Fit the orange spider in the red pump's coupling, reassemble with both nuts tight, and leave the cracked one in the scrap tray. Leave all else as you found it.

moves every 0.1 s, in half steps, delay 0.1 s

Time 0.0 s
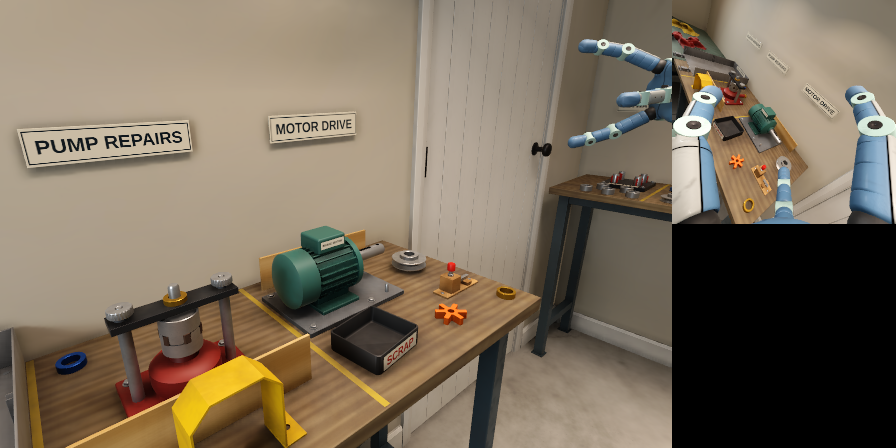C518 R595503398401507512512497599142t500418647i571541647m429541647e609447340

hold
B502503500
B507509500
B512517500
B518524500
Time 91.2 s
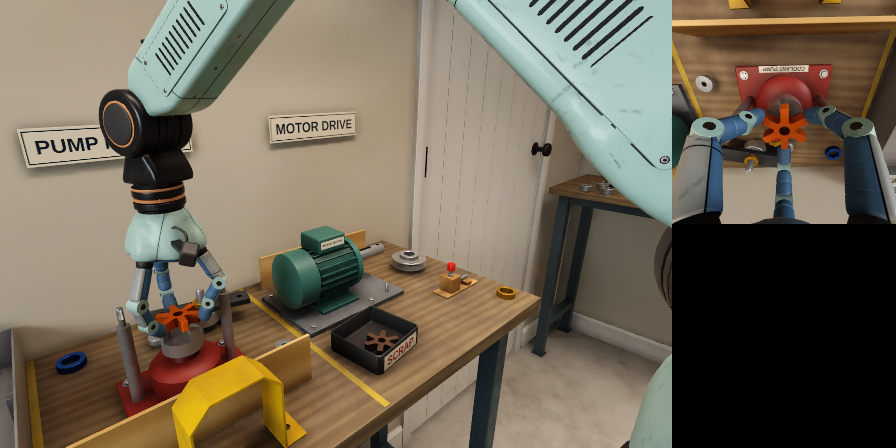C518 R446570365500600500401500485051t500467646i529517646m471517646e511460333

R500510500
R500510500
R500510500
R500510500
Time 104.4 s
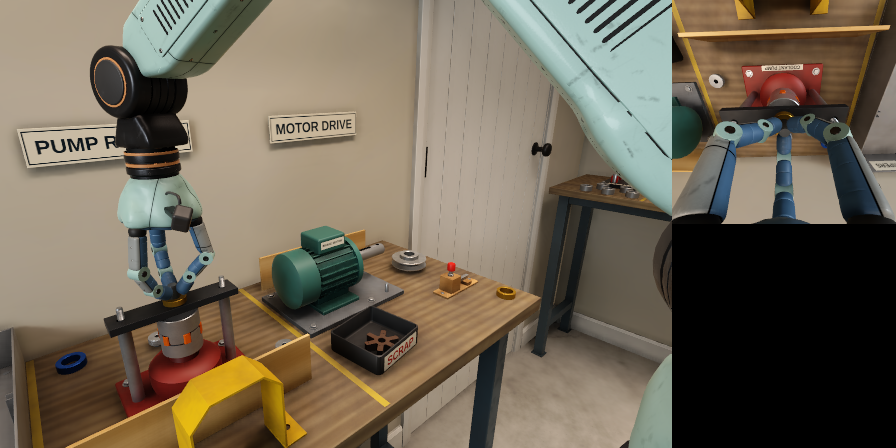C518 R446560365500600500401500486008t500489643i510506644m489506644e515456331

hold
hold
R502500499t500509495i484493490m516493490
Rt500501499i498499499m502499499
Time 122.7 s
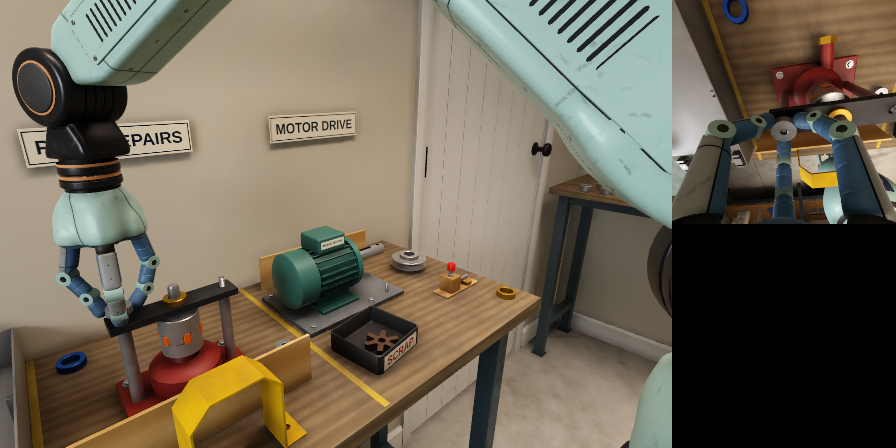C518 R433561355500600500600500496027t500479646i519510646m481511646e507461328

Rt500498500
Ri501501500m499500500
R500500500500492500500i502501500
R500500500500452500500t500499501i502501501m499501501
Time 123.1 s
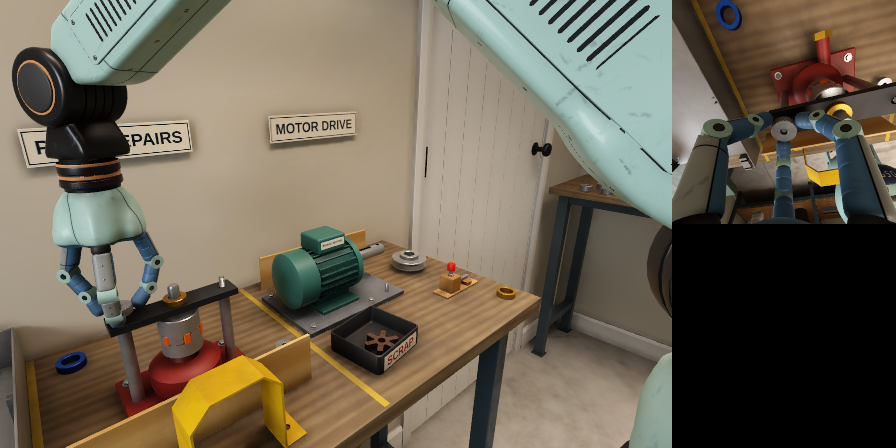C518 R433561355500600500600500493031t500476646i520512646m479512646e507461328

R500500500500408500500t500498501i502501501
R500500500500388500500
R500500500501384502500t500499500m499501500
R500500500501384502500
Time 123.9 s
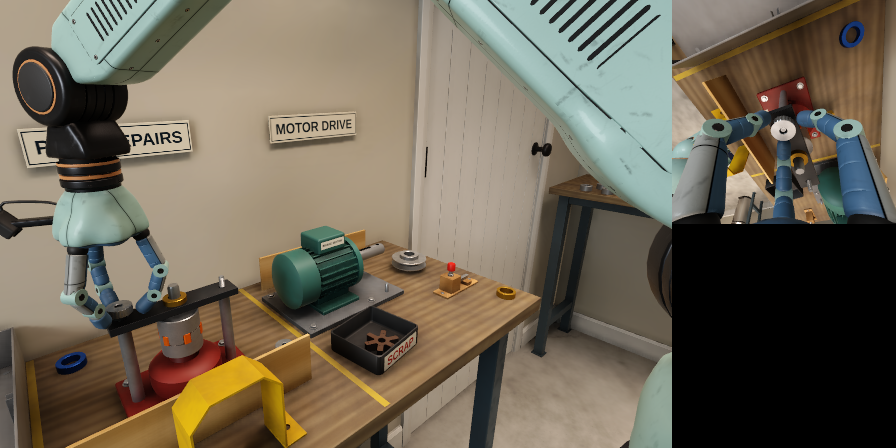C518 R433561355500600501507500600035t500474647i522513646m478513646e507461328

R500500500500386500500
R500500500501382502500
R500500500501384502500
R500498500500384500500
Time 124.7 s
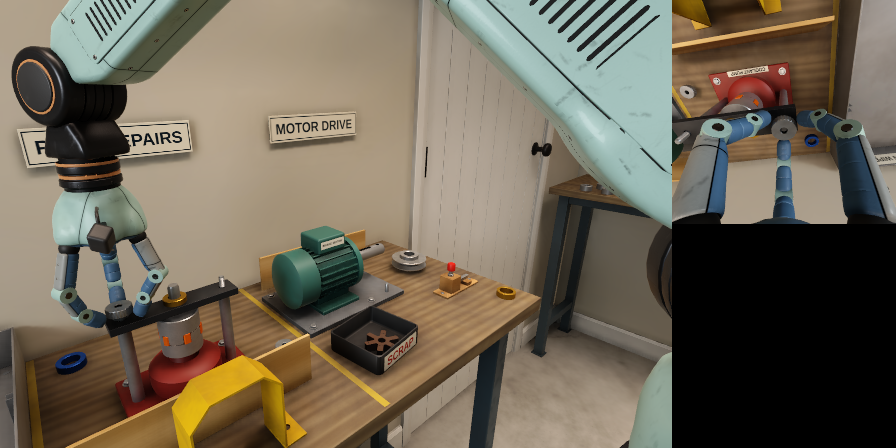C518 R433561355500600500400500497035t500474647i522513646m478513646e507461328

R500500500500382500500
R500500500501382502500
R500500500503382500500
R500500500503384500500
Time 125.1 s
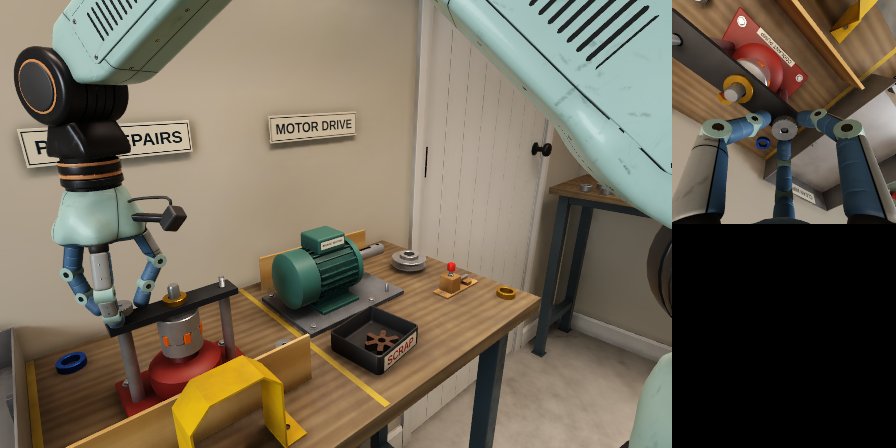C518 R433561355500600500447500415035t500474647i522513646m478513646e507461328

R500500500500382500500
R500498500500384500500
R500498500501384502500t500505500i496498500m504498500
R500500500501384502500
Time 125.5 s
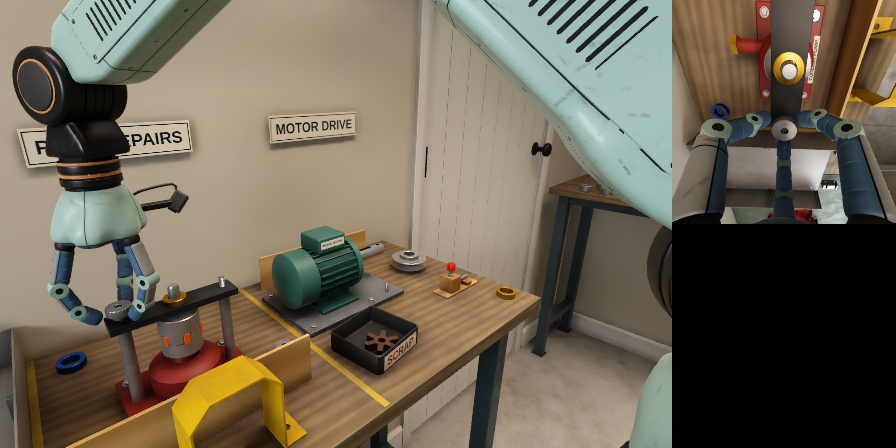C518 R433561355500600500532500405035t500474647i522513646m478513646e507462328

R500500500501392502500t500505500i496497500m504498500
R500500500501434502500t500502499i498499499m502499499
R500500500500484500500t500508496i490494495m510494495
R500500500500546500500t500515493i482489490m519489490
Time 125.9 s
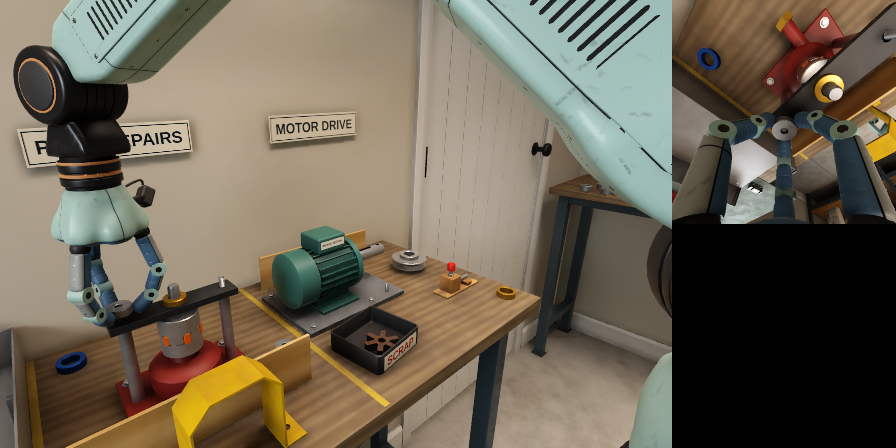C518 R433561355500600500582500442028t500479647i519511646m481511646e507461328

R500500500500592500500t500518491i478487487m522487487
R500498500499612498500t500517492
R500498500499618498500i479489488
R500498500499616498500m520488488
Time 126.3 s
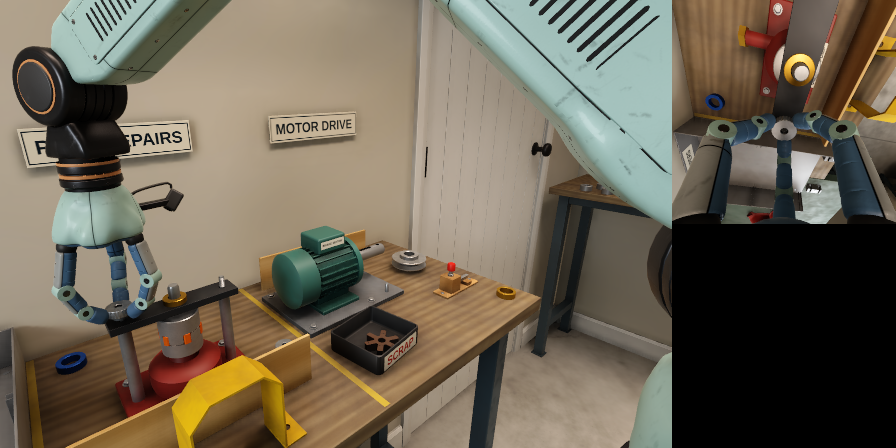C518 R433561355500600500527500404024t500481646i517510646m483510646e507461328

R500498500500618500500
R500498500500616500500
R500498500498618501500
R498498501497616500500
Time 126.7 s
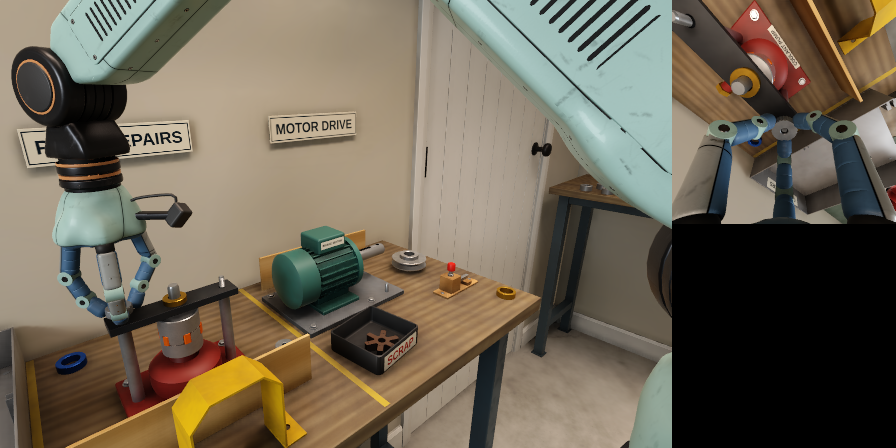C518 R433561355500600500443500418024t500481646i517510646m483510646e507461328

R498498501497618500500
R498498501499616498500
R498498501500616500500
R498498501500616500500
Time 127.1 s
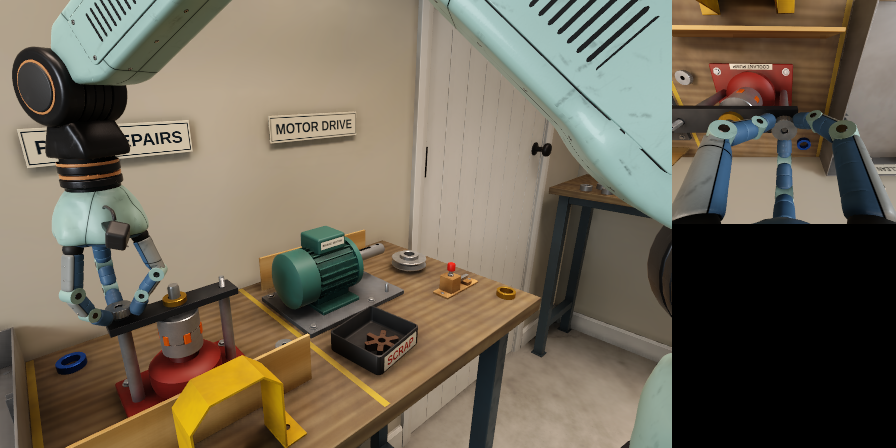C518 R433561355500600500402500482024t500481646i518510646m483510645e507462328

R498498501498616501500
R498498501498616501500
R498498501499616498500
R498498501499616498500
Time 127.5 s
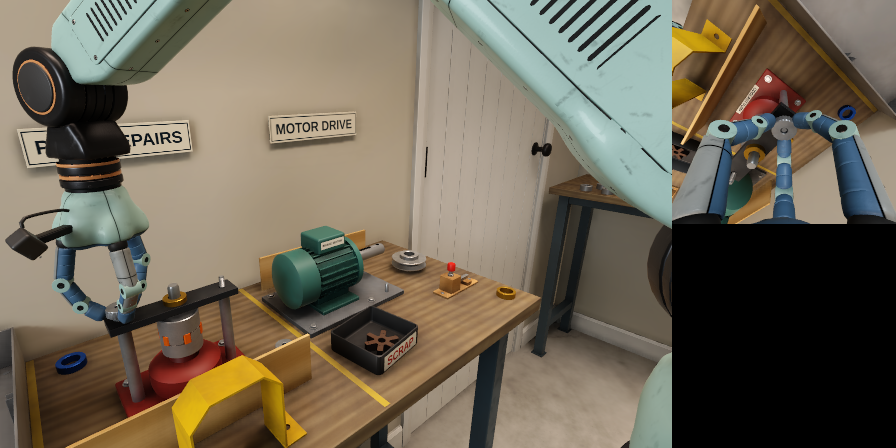C518 R433561355500600500432500573024t500481646i518510646m483510645e507461328

R498498501500616500500
R500498503500618500500
R500498503498618501500
R501498502500618500500
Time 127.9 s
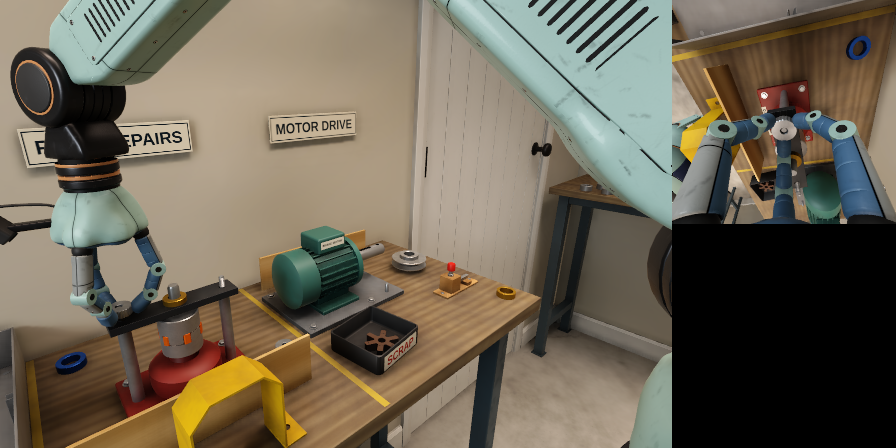C518 R433561355500600500513500599024t500480646i517510646m483510645e506462328

R501498502500616500500
R500500500500618500500
R501498502500616500500t500513494i484492491m515491492
R501498502499614498500t500504499i494497498m505497498
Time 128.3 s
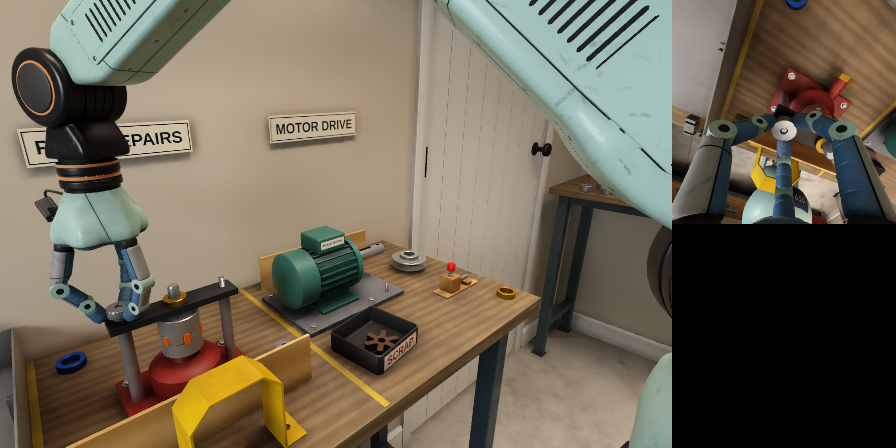C518 R433561355500600500585500553024t500480646i517510646m483510645e507461328

R500498500497602500500t500499500i501500500m499501500
R500500500500520500500t500497500i503501500m498502500
R500500500501430502500t500497500i503502500m498501500
R500500500501390502500
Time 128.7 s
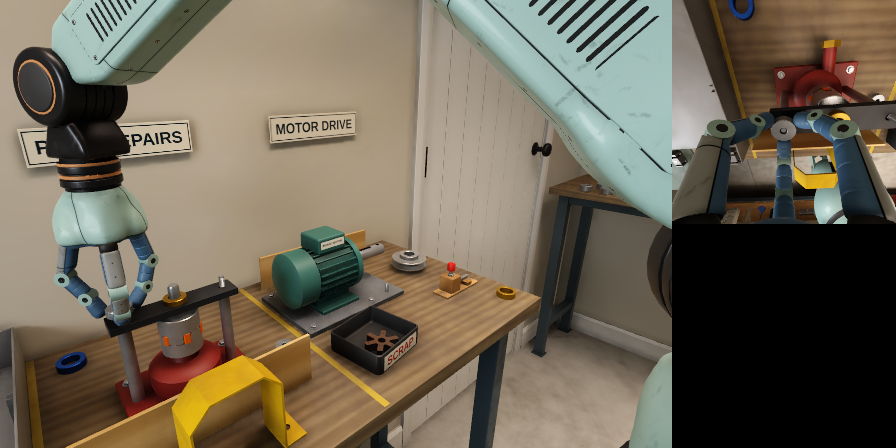C518 R433561355500600500598500518029t500478646i519511646m480512646e507461328

R500500500503386500500t500498500
R500500500502386499500
R500500500500382500500i501501500m499501500
R500500500500384500500t500499500m498501500
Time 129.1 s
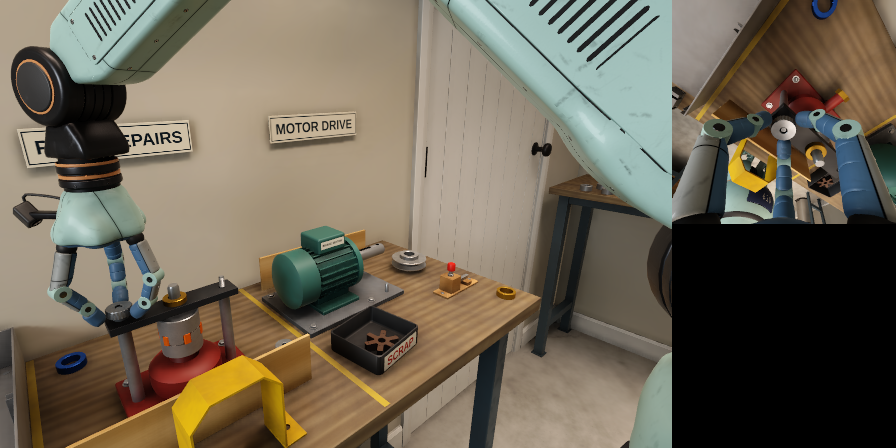C518 R433561355500600500550500587032t500475646i521512646m479512646e507461328

R500500500501382502500t500499500i501501500
R500500500501382502500
R500500500500384500500
R500500500502384499500
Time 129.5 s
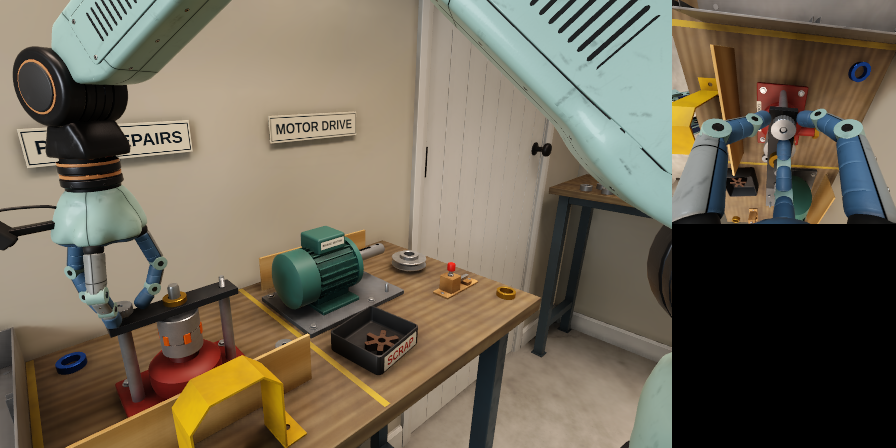C518 R433561355500600500464500593035t500475646i522513646m478513646e507461328

R500500500501382502500
R500500500501384502500
R500500500500384500500
R500500500502382499500
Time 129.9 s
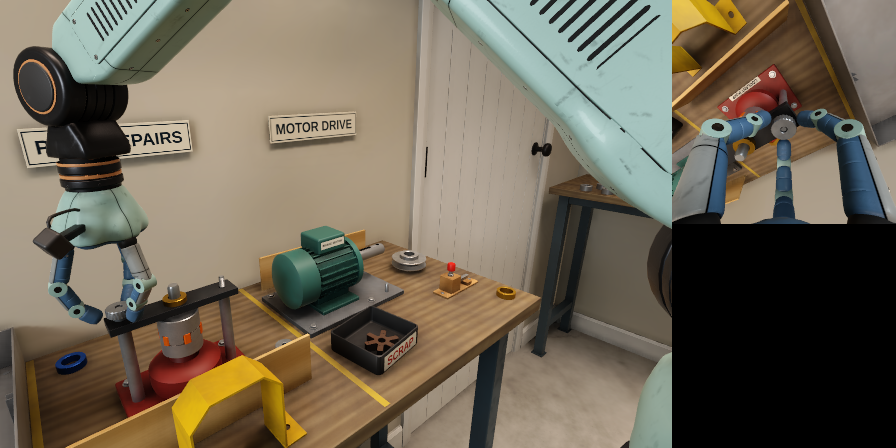C518 R433561355500600500405500531035t500474646i522513646m478513646e507461328

R500500500503384500500
R500500500501384502500
R500500500500384500500
R500500500500386500500
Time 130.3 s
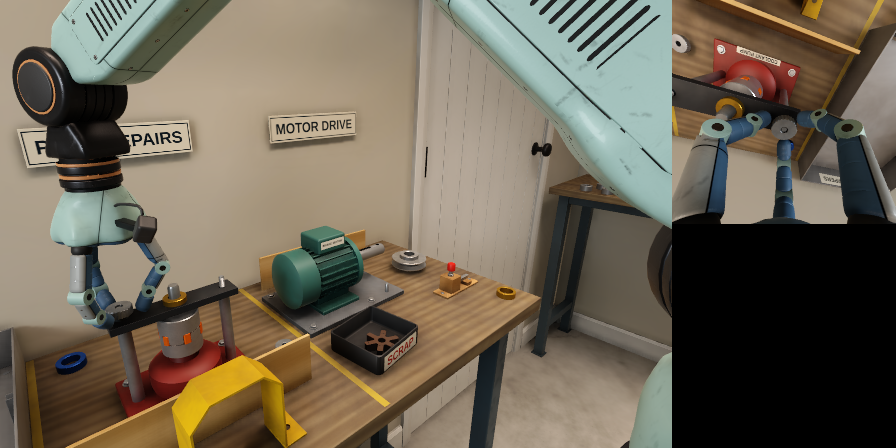C518 R433561355500600500411500455035t500474646i522513646m478513646e507461328

R500500500501386502500
R500500500501384502500
R500500500503384500500
R500500500503384500500
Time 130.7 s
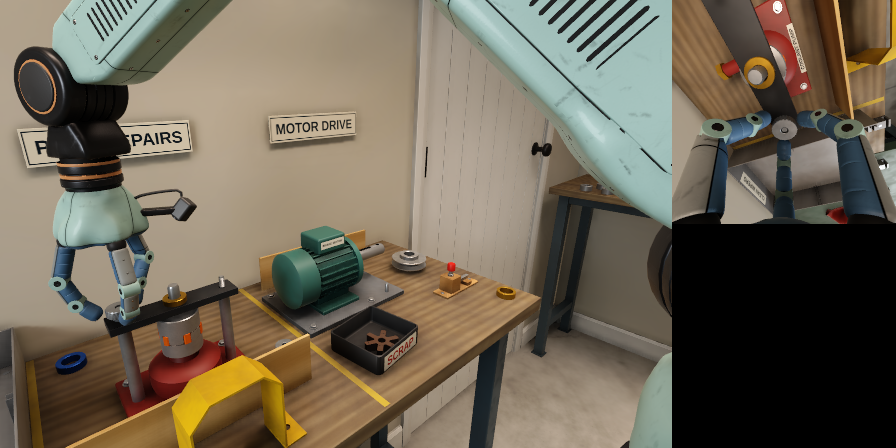C518 R433561355500600500489500401035t500474646i522513646m478513646e507461328

R500500500501382502500t500505500i496498500m503498500
R500500500500382500500
R500500500502394499500m503498500
R500500500501434502500t500503500i497498500m503498500
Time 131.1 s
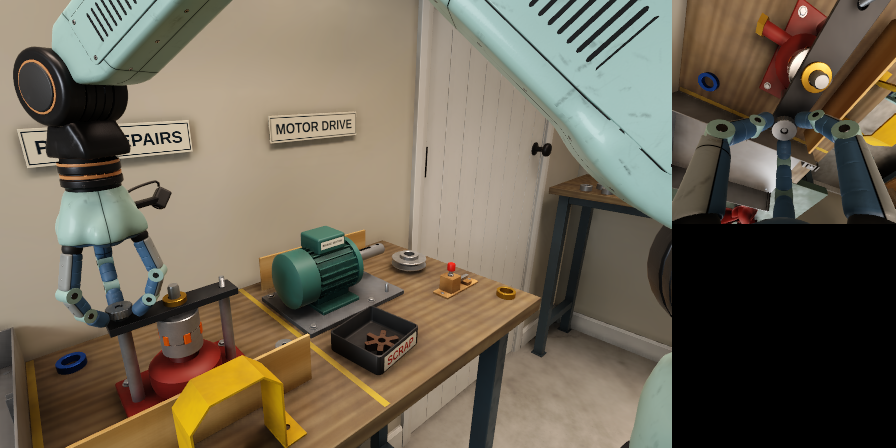C518 R433561355500600500570500428029t500479646i519511646m480511646e507461328

R500500500500478500500t500504498i496497498m504498498
R500500500500496500500t500510495i488492493m512494494
Rt500513494i484490491m516492492
hold
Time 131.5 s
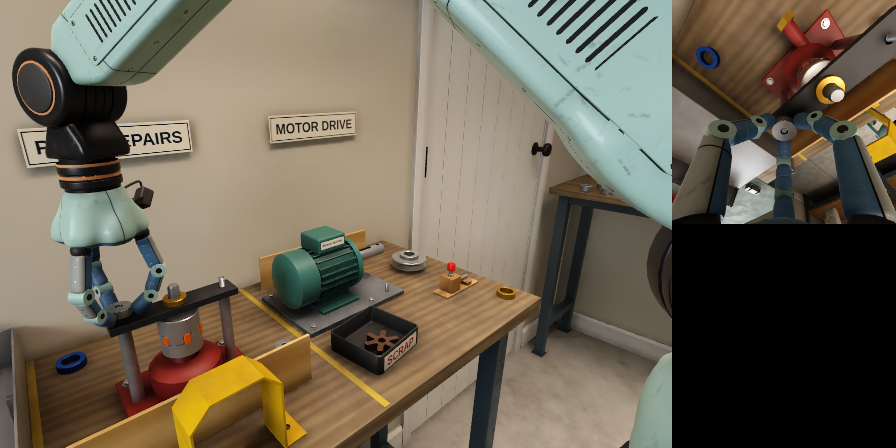C518 R433561355500600500582500443026t500480646i518511646m481510646e507462328

R500498500500508500500
R500498500500550500500i485490492
R500498500500594500500t500512494i484490491m515491492
R500498500499612498500t500513494i482491490m516489491
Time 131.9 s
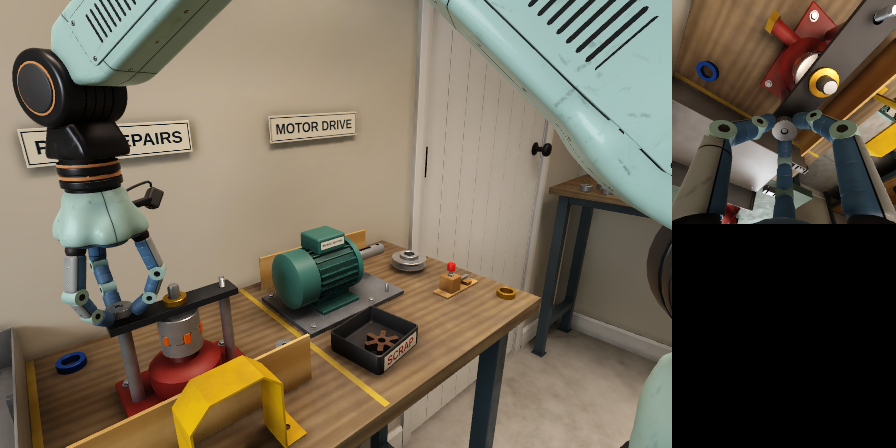C518 R433561355500600500572500430024t500481646i518510646m483511645e507461328

R500498500497616500500t500515493i479490489m517488490
R500498500500616500500t500516492i478490488m518487489
R500498500500616500500
R500498500497616500500
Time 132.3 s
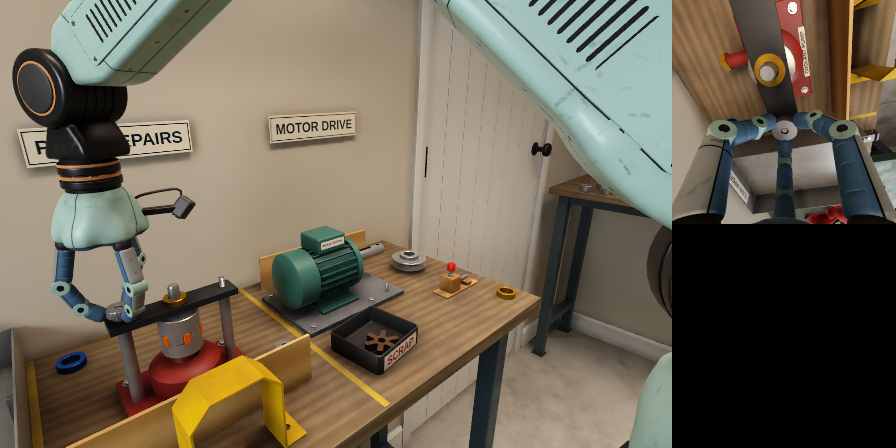C518 R433561355500600500494500400024t500481646i518509646m483511645e507461328

R500498500497618500500
R500498500499616498500
R500498500499618498500
R498498501500616500500
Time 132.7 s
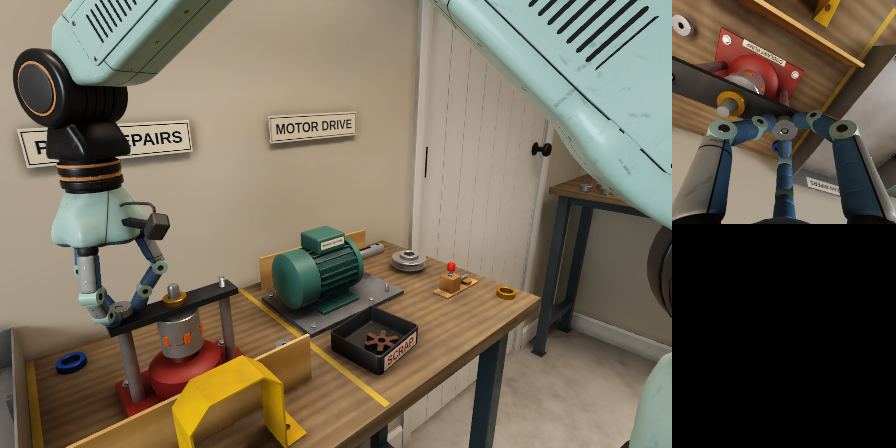C518 R433561355500600500419500442023t500481645i518509646m483511645e507461328

R498498501500618500500
R498498501498614501500
R498498501498616501500
R498498501499616498500i478491488m517487489
